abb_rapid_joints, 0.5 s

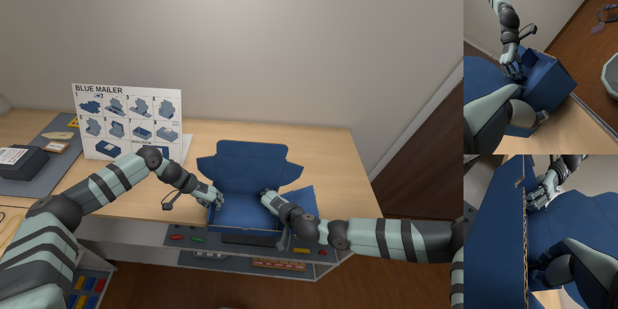R joints 77 43 57 113 -16 38 -122, 495 -74 860, 47 2 -88, 57 76 32, 6, tips 10 30 103, 17 48 107, 3 49 105, -11 52 103. L joints 59 41 111 86 63 -8 -141, 468 121 849, -1 -4 -100, -4 100 -4, 10, tips 14 -40 101, 18 -62 105, 3 -63 104, -10 -63 102. Torso joints 780. Base. Head 6 49. Camera 133 8 1511, 66 7 -75, 11 -99 0
T_ROB_R: MoveAbsJ [77.1,43.4,57.0,113.2,-15.5,37.8,-121.8], vmax, fine, tool0;
T_ROB_R: g_MoveTo 5.5;
T_ROB_R: Set_thumb [9.6,30.2,103.3];
T_ROB_R: Set_index [17.2,47.9,106.7];
T_ROB_R: Set_middle [3.3,48.8,105.2];
T_ROB_R: Set_ring [-10.6,52.0,102.5];
T_ROB_L: MoveAbsJ [59.4,41.3,111.5,85.9,63.3,-8.1,-140.9], vmax, fine, tool0;
T_ROB_L: g_MoveTo 10.3;
T_ROB_L: Set_thumb [13.6,-40.0,101.2];
T_ROB_L: Set_index [18.4,-62.3,105.0];
T_ROB_L: Set_middle [3.4,-63.5,104.4];
T_ROB_L: Set_ring [-10.3,-63.3,101.7];
Set_torso [779.8];
Set_base [0.0,0.0,0.0];
Set_head [6.0,48.5];

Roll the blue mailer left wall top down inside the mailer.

T_ROB_R: MoveAbsJ [77.0,43.3,57.0,113.1,-15.7,37.7,-121.9], vmax, fine, tool0;
T_ROB_R: g_MoveTo 20.0;
T_ROB_R: Set_thumb [13.0,22.1,104.3];
T_ROB_R: Set_index [17.2,54.6,105.4];
T_ROB_R: Set_middle [3.4,54.1,105.3];
T_ROB_R: Set_ring [-10.6,55.3,102.5];
T_ROB_L: MoveAbsJ [59.3,41.4,111.5,86.2,63.2,-8.0,-140.7], vmax, fine, tool0;
T_ROB_L: g_MoveTo 0.0;
T_ROB_L: Set_thumb [14.4,-57.9,92.2];
T_ROB_L: Set_index [17.4,-44.9,100.0];
T_ROB_L: Set_middle [3.5,-57.8,102.8];
T_ROB_L: Set_ring [-10.1,-57.9,100.2];
Set_base [0.0,0.1,0.0];
